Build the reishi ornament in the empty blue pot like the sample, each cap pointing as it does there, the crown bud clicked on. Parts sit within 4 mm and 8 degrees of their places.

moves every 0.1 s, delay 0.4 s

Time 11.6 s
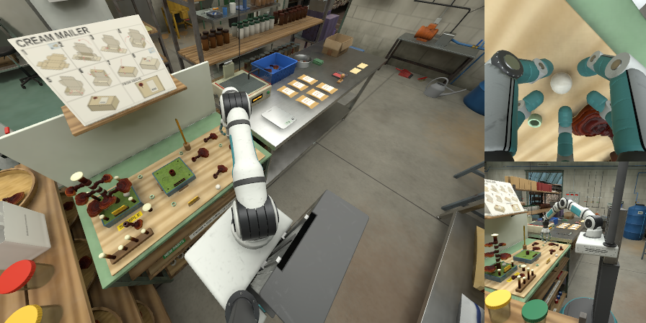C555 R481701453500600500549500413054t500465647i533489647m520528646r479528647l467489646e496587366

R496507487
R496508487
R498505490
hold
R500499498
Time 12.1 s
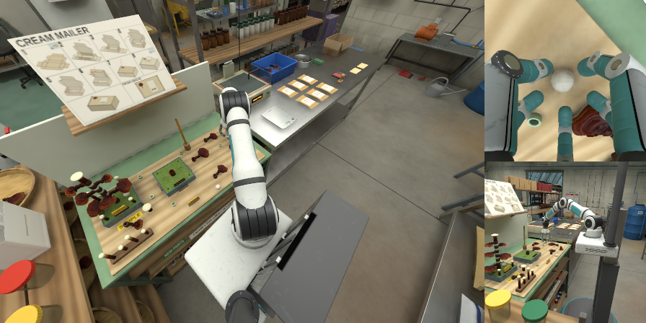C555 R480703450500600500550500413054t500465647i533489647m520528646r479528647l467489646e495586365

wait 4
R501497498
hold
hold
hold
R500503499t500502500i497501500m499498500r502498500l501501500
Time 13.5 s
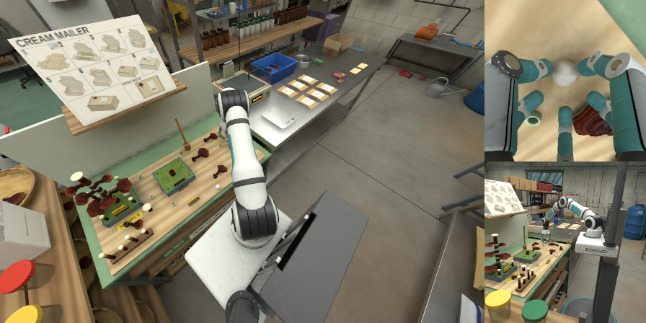C555 R479706448500600500550500413052t500466647i532490647m520528646r480528647l467489646e495585365

R500515498t500501500i499500500m497495500r503496500l506501500
Rt500505499i494501498m499498498r502498498l502501498
Rt500509497i488503496m497496496r503496496l505501496
Rt500510497i486503495m496494496r504493496l507502496
R502513495498501500500
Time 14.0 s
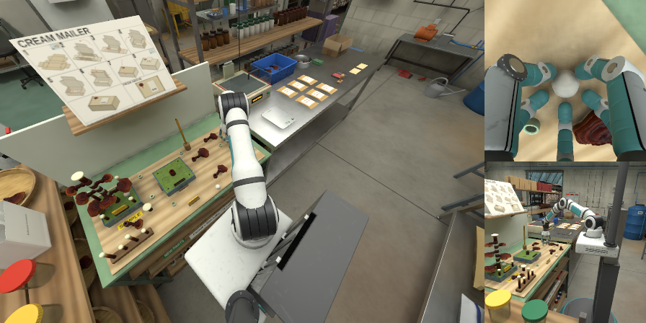C555 R479708449500600501550500413037t500470646i529491646m515520646r485520646l476492646e494588367

Rt500505499i494501498r502497499
hold
hold
R502507494
R501503496
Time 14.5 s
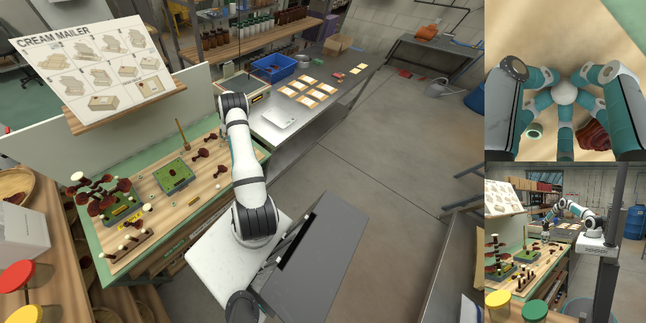C555 R478709450499600503549503413025t500477644i521494643m511516643r489516643l480494643e494588366

R500498498
R499495499
R499494500
hold
hold
hold
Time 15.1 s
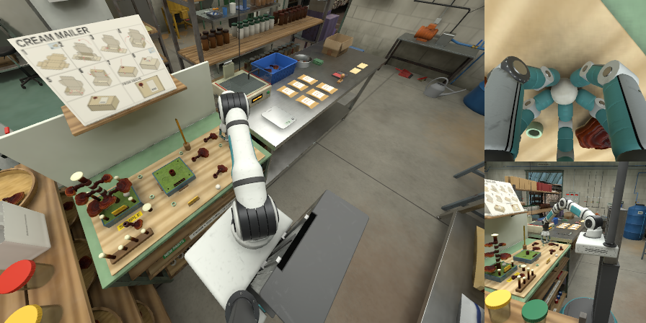C555 R478709449500600501549501413025t500477644i521494644m511516643r489516643l480494644e494588366

R500493498500499500500
R498486495500498500500
R491478487500494500500
R484474477500488500500
R476473468500482500500
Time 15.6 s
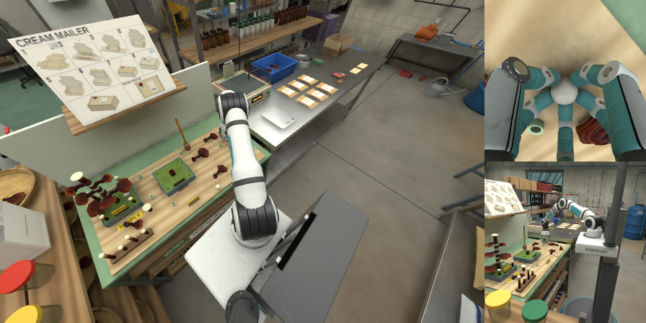C555 R478707449500600500550500413025t500477644i521494644m511516643r489516643l480494644e494587366

R471478461500478500500
R467484458500477500500
R467489458500477500500
R466492458499477500500
R466492458499477500500
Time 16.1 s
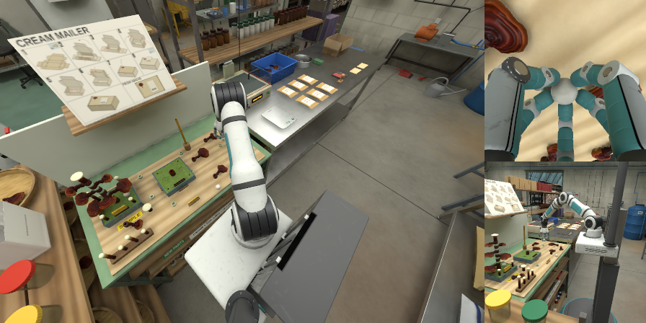C555 R468695436500600500570500428025t500477644i521494644m511516643r489516643l480494644e490572357

R465492458499477500500
R465492459500477501500
R464492460500477501500
R464492461499477500500
R463492461499477500500
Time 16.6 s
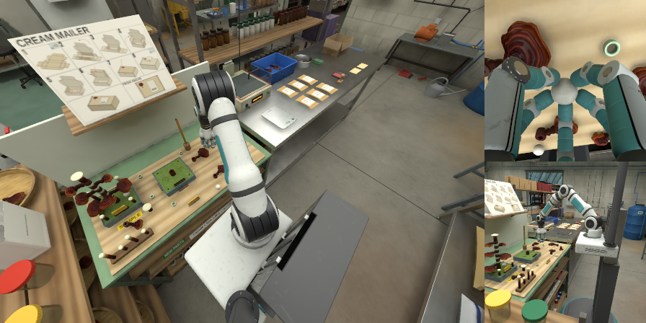C555 R449690414500600500593500464025t500477644i521494644m511516643r489516643l480494644e482560345

R463491461500477501500
R462490462500477501500
R462490463499477500500i494500497
R461492464499477500500
R461494464499477501500
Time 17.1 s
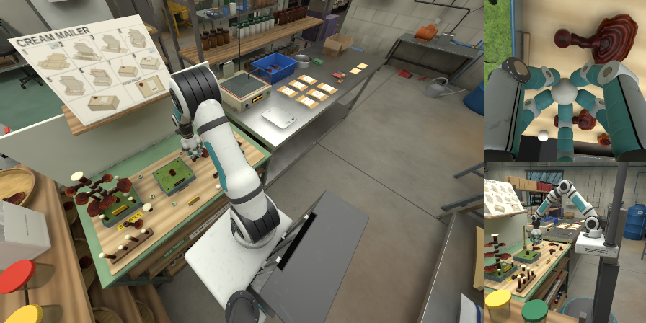C555 R429686393500600500600500507025t500477644i521494644m511516643r489516643l480494644e474554333

R461499464500477501500
R462504465500477500500
R466511469499480500500
R471515474499484500500
R480513482500491501500
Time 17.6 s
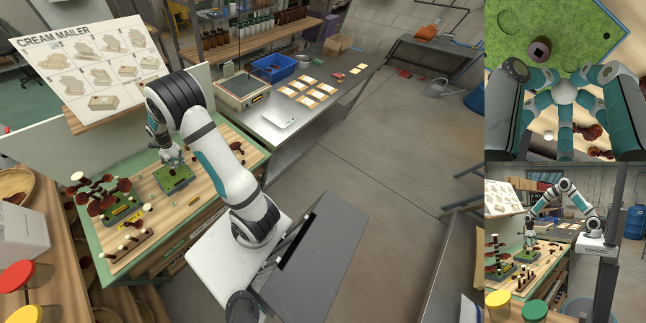C555 R407683374500600500587500549025t500477644i521494644m511516643r489516643l480494644e465553324

R489508490500496501500
R496504496
hold
R501499500
hold
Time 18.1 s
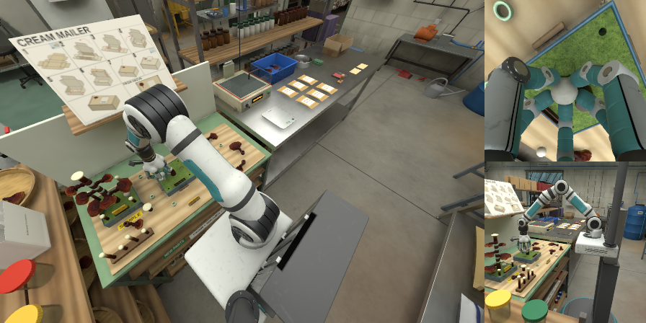C555 R394690362500600500573500569025t500477644i521494644m511516643r489516643l480494644e457558321

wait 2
R502499501
Ri494500498
R502499501
hold
Rt500504498
hold
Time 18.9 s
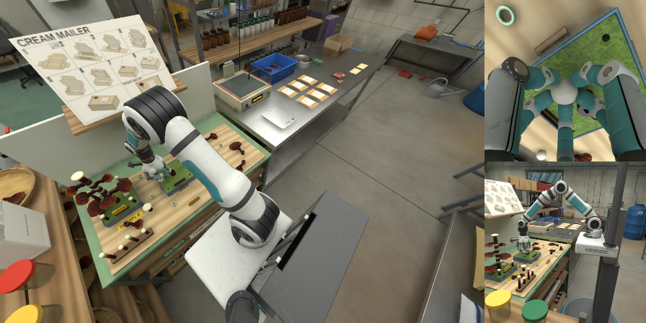C555 R393690362500600500573500569025t500477644i521494644m511516643r489516643l480494644e456558321

R502501501
R503504502
R503509502
R502515501
R502517501
R502513501m498498499
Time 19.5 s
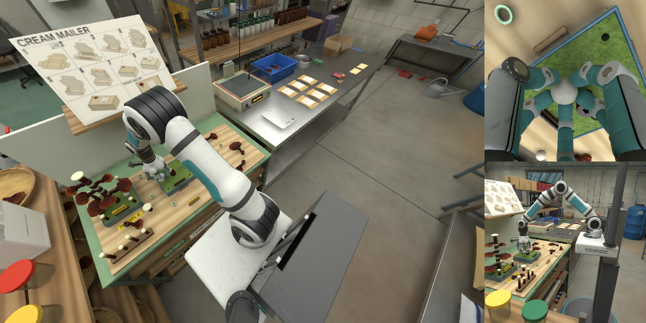C555 R394691363500600500573500569025t500477644i521494644m511516643r489516643l480494644e456559321

R501507500t500502499i497500498m499499499r501499499l502500499
Rt500499500i499500500m500499500r500499500l501500500
Ri501500500m501500500r500501500l499500500
Rt500499500m501501500r499501500
Rt500499500i501499500l499500500
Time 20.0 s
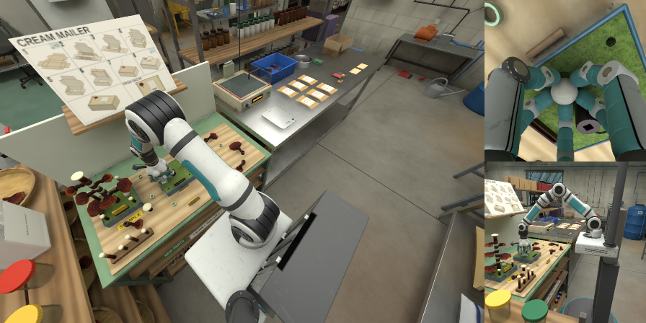C555 R394698363500600499573500569025t500477644i521494644m511516643r489516643l480494644e453563323

Rm501501500r499501500l499499500
Ri501499500
R501498500
R501497500t500498501i503499501m502504501r497504501l497499501
R502497500t500497502i504498502m503505503r496505503l495498502
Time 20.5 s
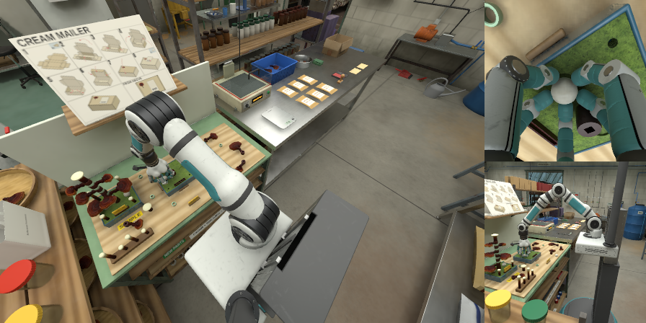C555 R394699363500600500573500569029t500475644i522494644m513517643r488517643l478494644e453563323

R502498500t500496502i504498502m504505503r496505503
Ri503498501l496498502
Ri502499501m502502501r498502501
Rt500499500
Ri501500500
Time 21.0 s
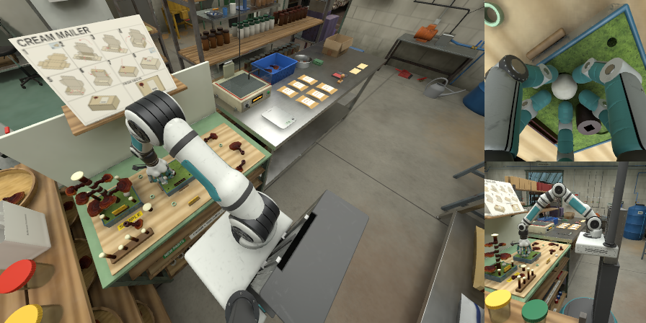C555 R394698363500600500573500569038t500472646i526492646m515522646r484522646l474492645e454562323

R501496498t500497500i503499500m502503500r498503500l497499500
R502491495t500495500i505498500m503505500r497505500l495498500
R506485490t500495500
R513479484m502503500r498503500
R524480483
R538487486i501500500l499500500
R549495491
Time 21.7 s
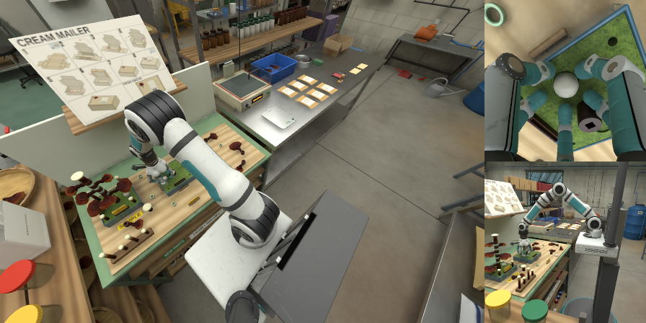C555 R394696361500600500573500569049t500467646i531490647m519526647r481526646l469490647e455560321

R554499493
R556501495
R556503496
R556506498
R556508500
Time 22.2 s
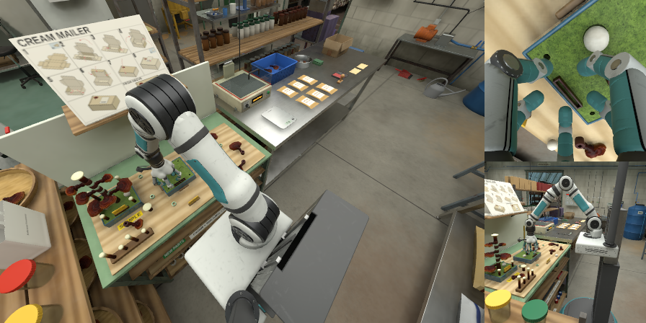C555 R412689354500600500573500569054t500465646i533489647m520528647r480528646l467489647e467547316

R556510502
R555512503
R552514503
R547513503
R538511502
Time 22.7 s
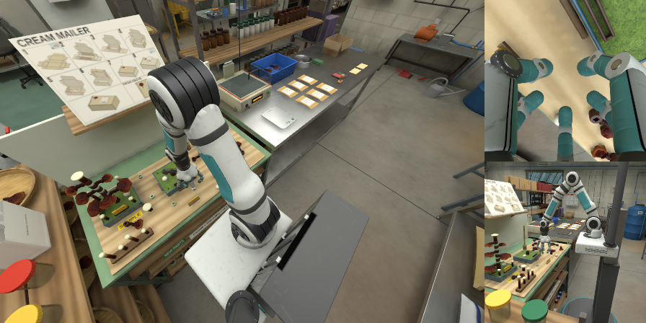C555 R441692353499600500573501569054t500465646i533489647m520528647r480528646l467489647e480542317

R526508501
R514504501
R506501500
hold
hold
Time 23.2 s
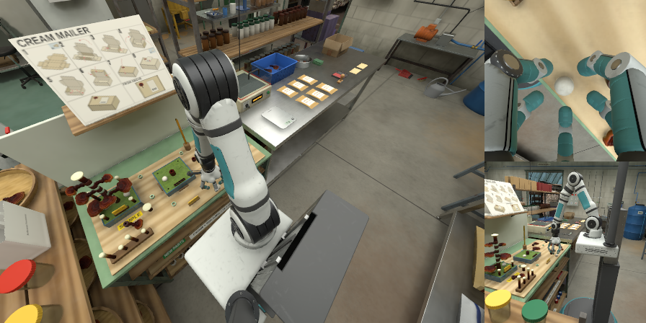C555 R465699354500600499573501569054t500465646i533489647m520528647r480528646l467489647e486542323

R500499500
hold
hold
R500500500
hold
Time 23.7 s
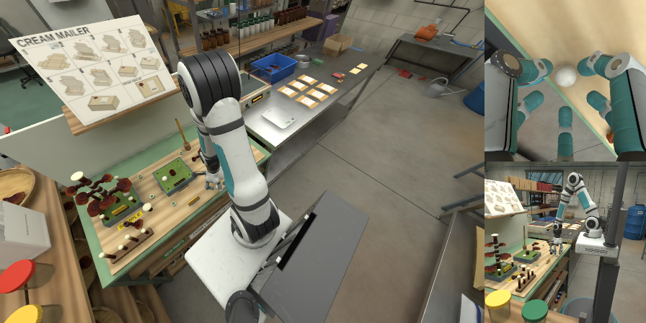C555 R467700354500600500573500569054t500465646i533489647m520528647r480528646l467489647e486542323

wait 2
R501502499t500503500i496501500m498497500r502497500l503501500
R501506499501499500500t500505500i495502500m497496500r503496500l505502500
R501512500i495502500m497496500
R501515500t500505500i495502500m497495500r503495500l505502500
R501513500t500507500i493502500m496494500r504494500l507502500
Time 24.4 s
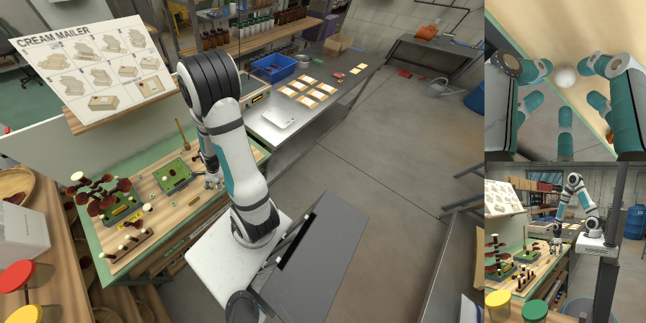C555 R467700354500600500573500569054t500465646i533489647m520528647r480528646l467489647e486543324

R501509500t500510500i491503500m494492500r506492500l509503500
Rt500505500i495502500m497496500r503496500l505501500
R501501499t500505500i494502500m497495500r503496500l506502500
Rt500501499i497501498m498497498r502497498l503501498
Rt500504497i493502496m496494496r504494496l507502496
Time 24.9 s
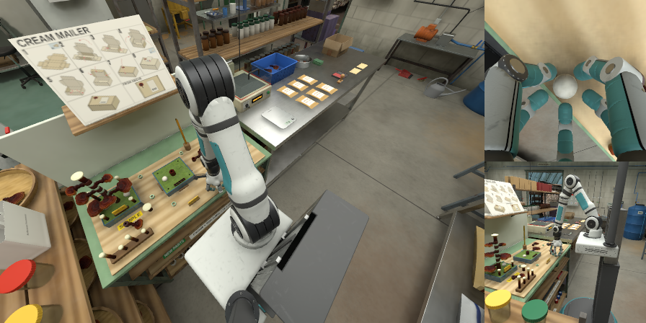C555 R467707354500600500572500569037t500474646i525492647m516522647r484522647l474492647e483547329

Rt500505498i492502496m495494496r505493496l508502496
Rt500505497
Rt500505498
Ri493503496m496494497l508503496
Ri492503496r505494496
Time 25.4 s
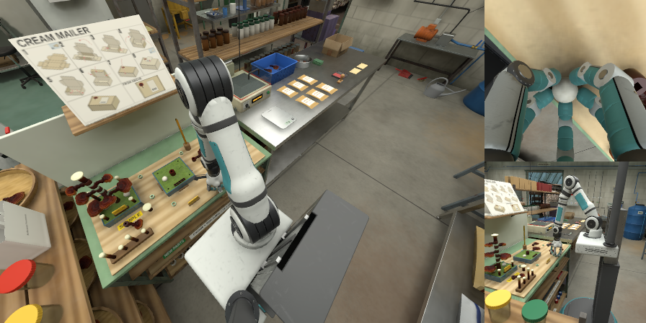C555 R467708354500600500572500569026t500479646i520494646m512517646r487517646l480493646e482547330

Rt500505498r505493496
R501498500m495493496
R500493500l509503496
R498487501500499500500i491502496
R491479504500496500500t500506497l509504495
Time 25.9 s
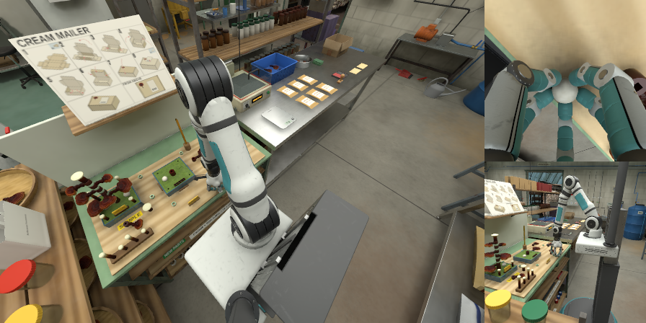C555 R467708354500600500572500569026t500479646i519494646m512517646r488517646l480493646e482547330

R482471509500492500500i491503495r506493496
R471468513500489500500m495492496r506492496l510504495
R464469516500488500500r506492495
R460475518500487500500
R457481520499487501500t500507497i490503495m494492495r506491495
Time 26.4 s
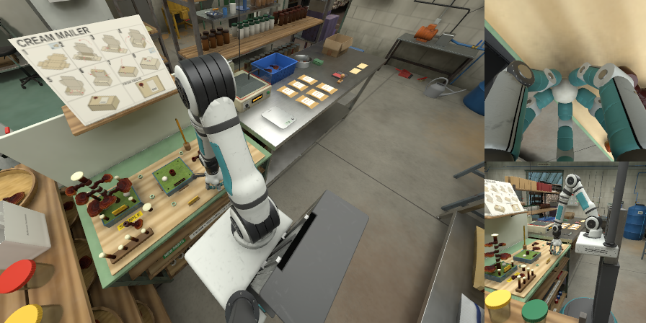C555 R464701355500600500569500572025t500479646i519494646m512517646r488517646l480493646e485543323

R455490521499487501500
R454497522500487500500
R453504521500487500500
R454508521500488501500
R458511520500488501500
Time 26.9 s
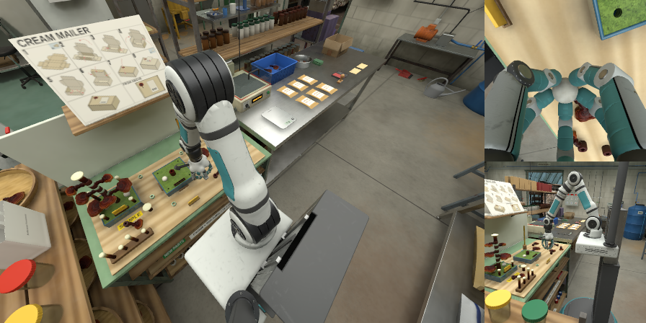C555 R443688365500600500551500586025t500480646i519494646m512516646r488517646l480494646e480543320

R463512518500489501500
R472511513501493501500
R482510508501497501500
R492509504
R499509501t500505497i492502496m496494496r505494496l508503496
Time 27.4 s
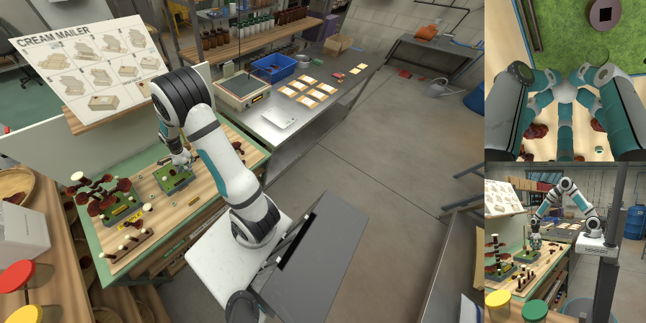C555 R419691377501600500529500596025t500480646i519494646m512516646r488517646l480493646e467555328

R501506500t500502499i497501499m498498499r502498499l503501499
R501503500500500500500t500499500i501500500m500501500r499500500l499500500
R501500500r499500500
Rt500499500i501500500m501500500r500501500l499500500
Rt500499500m501501500r500501500
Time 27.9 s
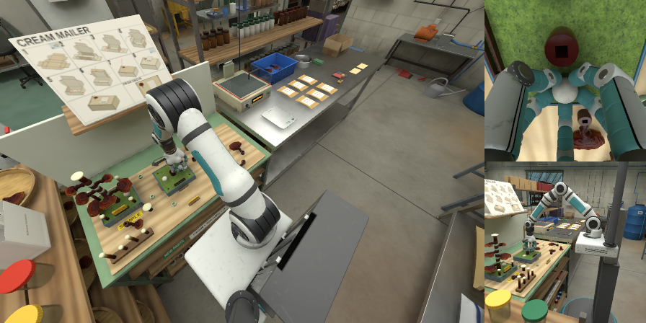C555 R412697380500600500525500597025t500479646i519494646m512517646r488517646l480493646e462560331

Rt500497500i503499500m502502500r499502500l497499500
Rt500495500i506498500m503505500r497504500l495498500
Rt500495500r497504500
hold
Rt500498500l498499500
